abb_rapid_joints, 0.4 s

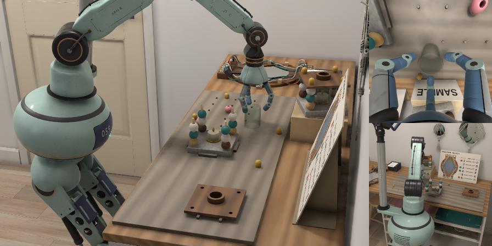R joints -17 43 81 -4 49 -40, 542 173 870, -1 -1 -100, 51 86 -1, 66, tips 0 -41 147, 35 21 146, -36 21 147. Torso joints 268. Base. Camera 832 -1617 1640, -26 87 -42, 96 27 -3
MoveAbsJ [-17.3,42.6,81.1,-3.6,48.9,-40.1], vmax, fine, tool0;
g_MoveTo 66.2;
Set_thumb [0.0,-40.7,146.7];
Set_index [35.4,20.7,146.3];
Set_middle [-36.0,20.8,146.6];
Set_torso [268.2];
Set_base [0.0,0.0,0.0];

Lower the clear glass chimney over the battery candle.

MoveAbsJ [-17.2,43.5,81.1,-3.7,47.8,-40.0], vmax, fine, tool0;
g_MoveTo 36.6;
Set_thumb [0.0,-27.0,143.9];
Set_index [19.8,11.1,143.0];
Set_middle [-20.1,11.4,143.3];
